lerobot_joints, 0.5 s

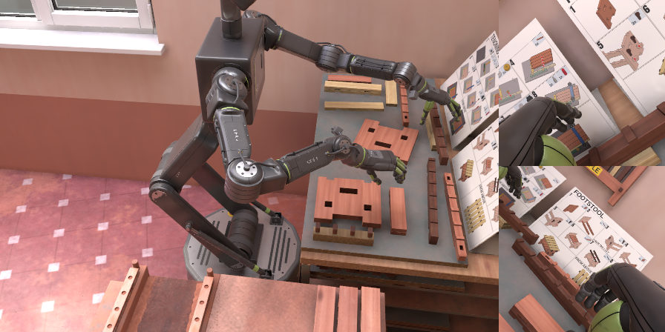R joints 61 72 -72 118 40 -38 48, 520 -264 940, 33 10 -94, 90 28 34, 37, tips 15 21 124, 21 73 126, 4 72 125, -12 73 121, -28 75 109. L joints 60 15 -50 60 21 -57 39, 719 129 884, 21 -2 -98, -98 -2 -21, 96, tips 15 12 123, 21 -105 124, 4 -105 125, -12 -99 123, -28 -99 105. Torso joints 407. Base. Camera 354 -1440 1972, -16 74 -65, 98 17 -4
{"right_j1.pos": 60.9, "right_j2.pos": 72.4, "right_j3.pos": -71.5, "right_j4.pos": 117.7, "right_j5.pos": 39.6, "right_j6.pos": -38.3, "right_j7.pos": 47.6, "right_grip.pos": 38, "right_thumb_x.pos": 15.2, "right_thumb_y.pos": 20.7, "right_thumb_z.pos": 124.5, "right_index_x.pos": 20.7, "right_index_y.pos": 72.7, "right_index_z.pos": 125.8, "right_middle_x.pos": 3.5, "right_middle_y.pos": 72.5, "right_middle_z.pos": 125.1, "right_ring_x.pos": -12.2, "right_ring_y.pos": 72.8, "right_ring_z.pos": 121.2, "right_little_x.pos": -27.8, "right_little_y.pos": 74.5, "right_little_z.pos": 109.3, "left_j1.pos": 60.1, "left_j2.pos": 14.5, "left_j3.pos": -49.8, "left_j4.pos": 59.6, "left_j5.pos": 21.2, "left_j6.pos": -57.4, "left_j7.pos": 38.7, "left_grip.pos": 100, "left_thumb_x.pos": 14.8, "left_thumb_y.pos": 11.7, "left_thumb_z.pos": 123.2, "left_index_x.pos": 20.8, "left_index_y.pos": -105.4, "left_index_z.pos": 124.3, "left_middle_x.pos": 3.7, "left_middle_y.pos": -105.5, "left_middle_z.pos": 125.3, "left_ring_x.pos": -12.4, "left_ring_y.pos": -99.0, "left_ring_z.pos": 122.9, "left_little_x.pos": -28.3, "left_little_y.pos": -99.2, "left_little_z.pos": 105.1, "t1.pos": 407.2, "forward.pos": 0.0, "left.pos": 0.0, "turn_left.pos": 0.0}

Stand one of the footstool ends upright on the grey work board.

{"right_j1.pos": 60.9, "right_j2.pos": 72.4, "right_j3.pos": -71.5, "right_j4.pos": 117.8, "right_j5.pos": 39.6, "right_j6.pos": -38.3, "right_j7.pos": 47.6, "right_grip.pos": 38, "right_thumb_x.pos": 15.1, "right_thumb_y.pos": 20.1, "right_thumb_z.pos": 124.4, "right_index_x.pos": 20.7, "right_index_y.pos": 72.7, "right_index_z.pos": 125.8, "right_middle_x.pos": 3.2, "right_middle_y.pos": 73.2, "right_middle_z.pos": 125.1, "right_ring_x.pos": -12.1, "right_ring_y.pos": 72.8, "right_ring_z.pos": 121.3, "right_little_x.pos": -27.7, "right_little_y.pos": 74.7, "right_little_z.pos": 109.3, "left_j1.pos": 59.9, "left_j2.pos": 14.0, "left_j3.pos": -49.5, "left_j4.pos": 61.6, "left_j5.pos": 17.4, "left_j6.pos": -62.8, "left_j7.pos": 44.4, "left_grip.pos": 100, "left_thumb_x.pos": 14.8, "left_thumb_y.pos": 12.1, "left_thumb_z.pos": 123.2, "left_index_x.pos": 21.1, "left_index_y.pos": -105.7, "left_index_z.pos": 124.6, "left_middle_x.pos": 3.8, "left_middle_y.pos": -105.5, "left_middle_z.pos": 125.4, "left_ring_x.pos": -12.6, "left_ring_y.pos": -105.7, "left_ring_z.pos": 121.6, "left_little_x.pos": -28.4, "left_little_y.pos": -104.2, "left_little_z.pos": 102.3, "t1.pos": 407.2, "forward.pos": 0.0, "left.pos": 0.0, "turn_left.pos": 0.0}
